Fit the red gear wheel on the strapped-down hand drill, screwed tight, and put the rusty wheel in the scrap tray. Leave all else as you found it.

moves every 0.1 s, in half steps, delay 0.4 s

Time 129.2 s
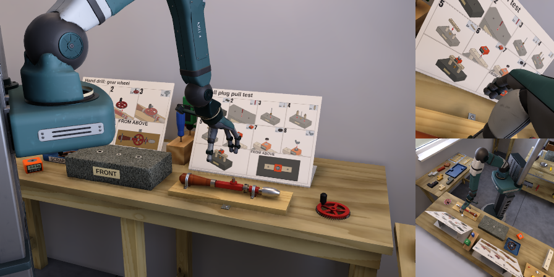C517 R512602544499600501571500570092t515493624i521600625m504600625e476464504

R603512450499520498500
R602512448499518498500
R602514448499518498500
R600514448500518500500
R600514448500516500500
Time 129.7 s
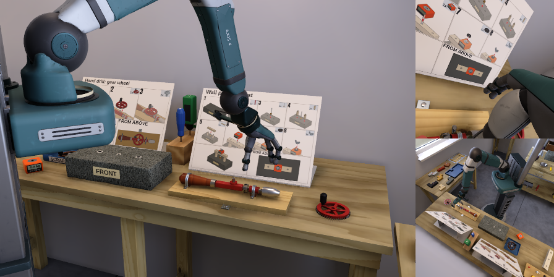C517 R540605531500600500584500554092t515493624i521600625m504600625e488470494

R601514450499516498500
R597512452501514497500
R590512454501512497500
R570510464499510498500
R547506477499506498500
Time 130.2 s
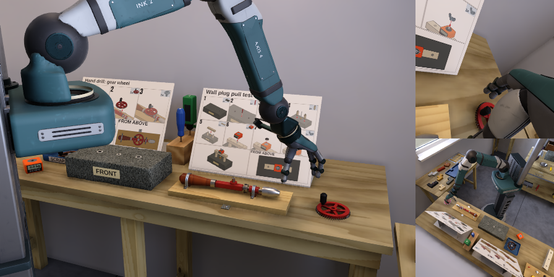C517 R564608518499600500591501541092t515493624i521600625m504600625e499480485

R523502487
R507500495
hold
hold
hold
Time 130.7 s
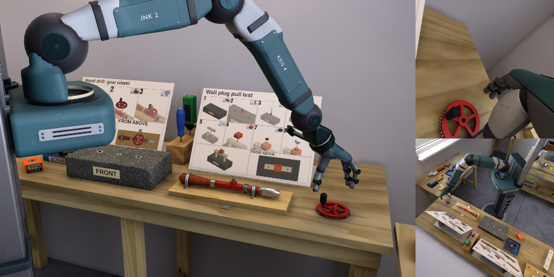C517 R586611508500600500595500531092t515493624i521600625m504600625e505491478

hold
hold
R501500502
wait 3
R501522504t500495499i500506499m500506500
R504544505
R503560503500500500500
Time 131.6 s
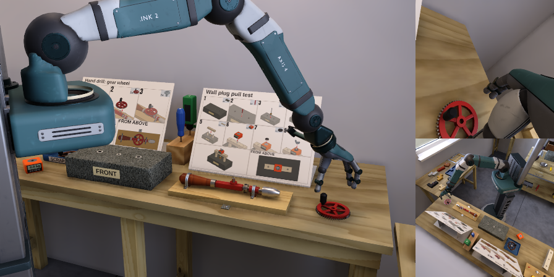C517 R586611508500600500595500531092t515493624i521600625m504600625e505492478

R501562502m500502500
R500556500
R500542500
R500522500
hold
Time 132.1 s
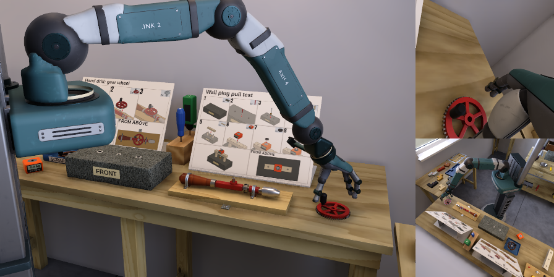C517 R587621509500600500595500531096t515488623i521606624m504606625e507499478

hold
R500502500
hold
Rt500506501i500495501m500497500
Rt500510501i500491501m500495500
Rt500509501i500492501
Rt500507500i500494500m500495500
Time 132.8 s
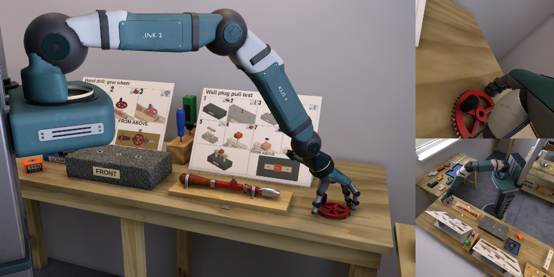C517 R587629509501600500595499531096t515488623i521606624m504606625e507508479

Rt500501500i500495500m500494500
Ri500495500
Ri500500501m500494500
Ri500501500m500494500
Rm500494501
Ri500501500m500494501
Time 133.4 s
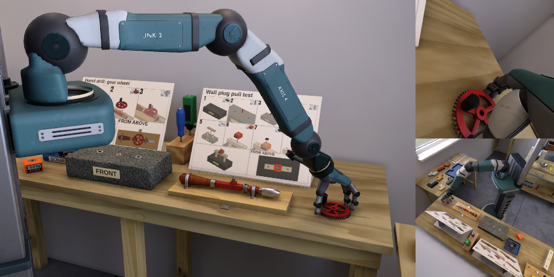C517 R587629509501600500595499531085t515497624i521595625m504601625e507508479

Rm500494501
hold
Rt500508501i500496500m500499500
Rt500515502i500492501m500497500
R498500501t500520501i500488501m500495500
R500490500m500493500
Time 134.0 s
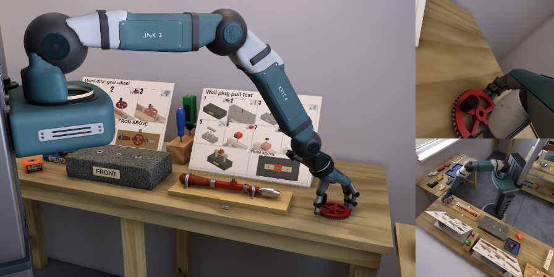C517 R587629509501600500595499531084t515496624i521596625m504595625e507508479

R500476500
R502452499t501516501
R500432500
R492418503
R479416508501498502500
R453434517501494502500
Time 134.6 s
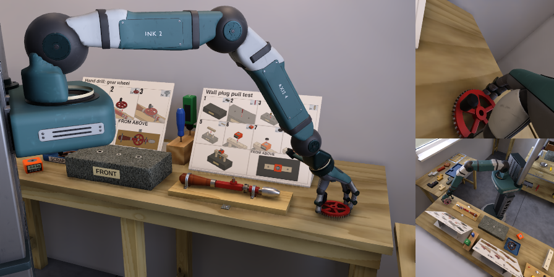C517 R587626509500600500595500531080t515500625i521594626m504596625e507506479

R424458526500492500500
R407478532500488500500
R400488534499486503500
R398494535499486503500
R398498535501486502500
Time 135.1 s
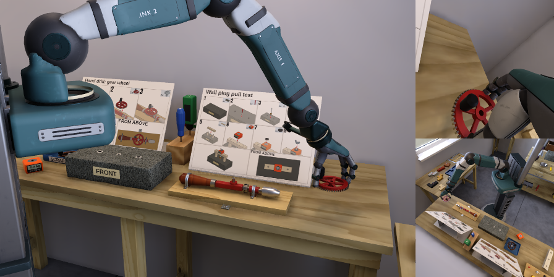C517 R584608510501600500595499532080t515500625i521594626m504595625e503486479

R398500535501486502500
R399500537501484502500
R399502537501484502500
R400504536501482502500
R408506534500482500500
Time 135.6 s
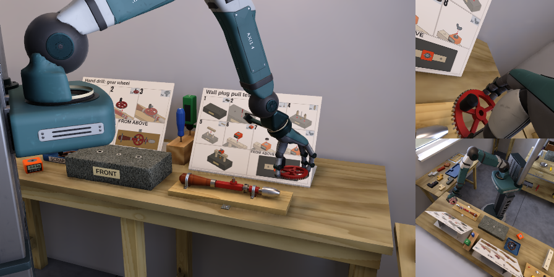C517 R555604519501600500590499544080t515500625i521594626m504595625e495473486

R415508529500484500500
R432510525501488502500
R451510518501492502500
R472506510501494502500
R489502506
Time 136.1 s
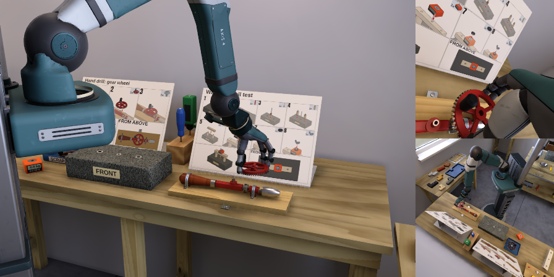C517 R532605527501600500583499556080t515500625i521594626m504595625e487468494

hold
hold
R497514499501504504500
R497528497504510505500
R499526498
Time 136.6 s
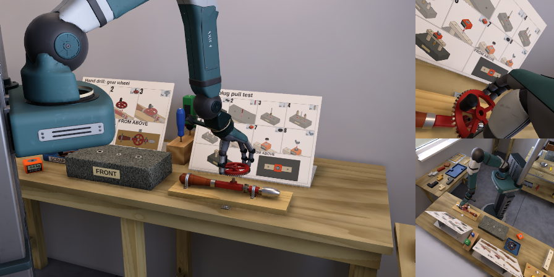C517 R518607532500600500578499563080t515500625i521594626m504595625e484468499

R500518500
R500512500
R499510498
hold
R500500500
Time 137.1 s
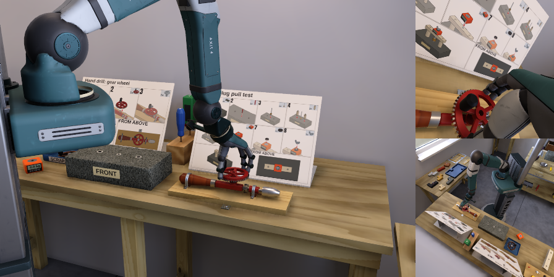C517 R518611532498600502580500560080t515500625i521594626m504595625e485472500

hold
hold
R500508500
R500514500
R500510500
hold
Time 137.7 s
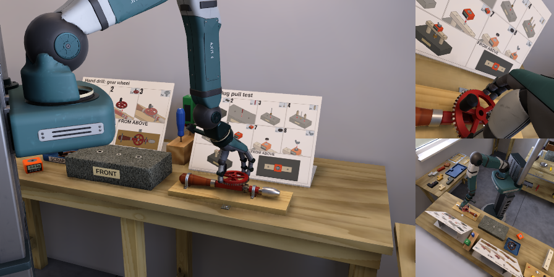C517 R518614532498600502580500560080t515500625i521594626m504595625e486474501

hold
R500500500t500512501i499492501m501495500
Rt500504500i500497500m500498500
Rt500499500i500501500m500501500
Rt500497500i500503500m500503500
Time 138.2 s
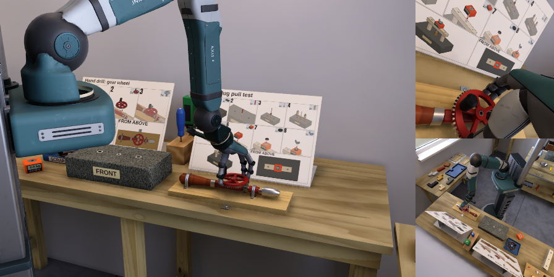C517 R518616532498600502580500560080t515500625i521594626m504595625e487476501

Rt500496500i500502501m500505500
Rt500490499i500507500m500511500
Ri500508499m500509500
Rt500495499i500507498
Rm500501500
hold
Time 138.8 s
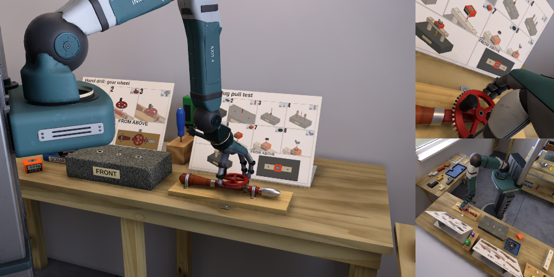C517 R518616532498600502580500560088t515495624i521598626m504599625e487476501

R500498500
R500486500
R500470500
R498456501499496498500
R498448501497494497500
R498456501497494497500
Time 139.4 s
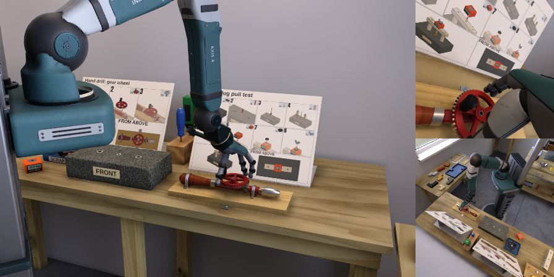C517 R518616532498600502580500560096t515488623i521602625m504607625e487476501

R500470500497496499500
R500484500
hold
hold
hold
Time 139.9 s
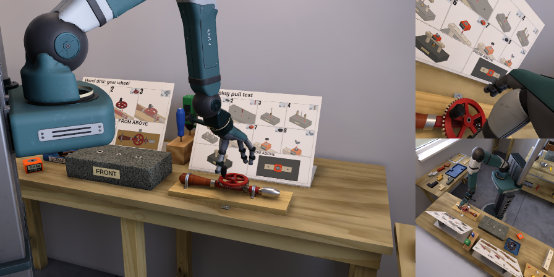C517 R518605532500600501578499562096t515488623i521602625m504607625e483467498

Rm500499500
Ri498503499m500485500
Ri496503499m500453485
Ri495503499m501444465
Ri496501499m502457453
Rm502481463
hold
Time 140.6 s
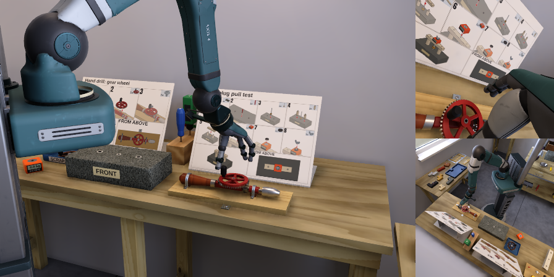C517 R518603532500600500578500563096t515488623i521603625m504603625e482465497

hold
hold
R481500511500494500500t500511501i500489500
R458500524500488500500
R433500537500482500500t500513500i500489499
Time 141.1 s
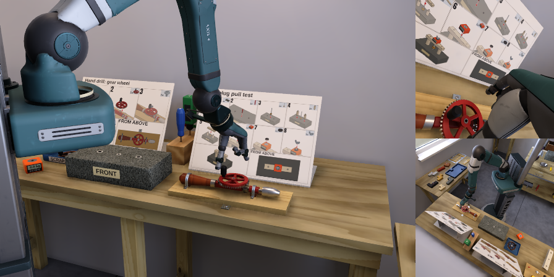C517 R518603532500600500578500563070t515488623i516602625m506544576e482465497

R415500546500478500500t500510496i499490488
R406500551500474500500t500512489i500488482
R402500553500474500500t501513483i501490484
R399500556501474502500t501510486i502491492
R397500557501472502500t501511491i502490498
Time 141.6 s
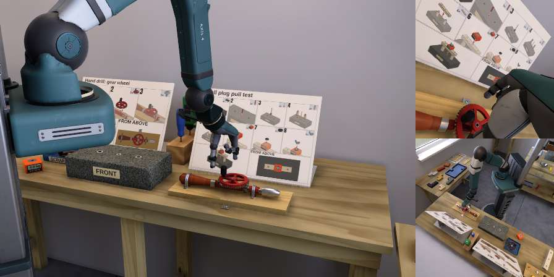C517 R510603537500600500573500569052t515499624i516590625m506544575e478464501

R397500557500472500500t500510497i501488500
R397500557500472500500t501512499i501490500
R397500557501472502500i500495500
R397500555501474502500t501506500i501497500
R397500555501474502500t500504500i500498500
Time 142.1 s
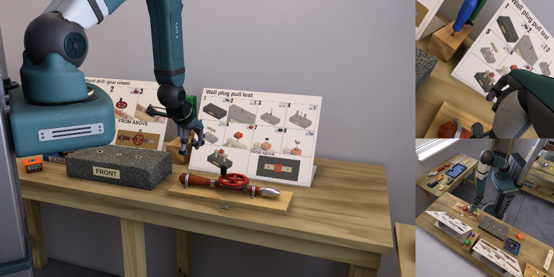C517 R484603551500600500553500585026t517517607i517573608m506544575e464463512

R397500557500474500500t500498499i501495498m500500499
R398500554500474500500t500499500i500499500
R398500554500474500500t500502499i500496499
R397500555501476502500t501509497i501492497m500500497
R397500555501478502500t500501500i500499500m500500501
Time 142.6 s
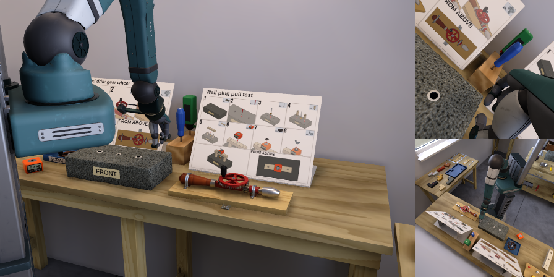C517 R460603564500600500532500595009t518530607i518564608m506543575e448464520

R397500555501478502500t500499501i499504501
R400498552503478501500
R400498552503480501500t500499501
R398500552500480500500
R398500554500482500500
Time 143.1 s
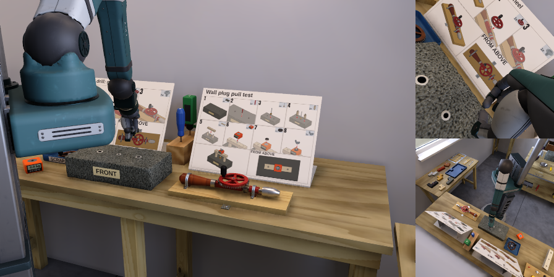C517 R431603581500600499507501600000t518535604i519556605m506543572e431467525

R400500552501482502500
R400498552501484502500
R400500552501484502500
R403512550500486500500
R407526549503486501500
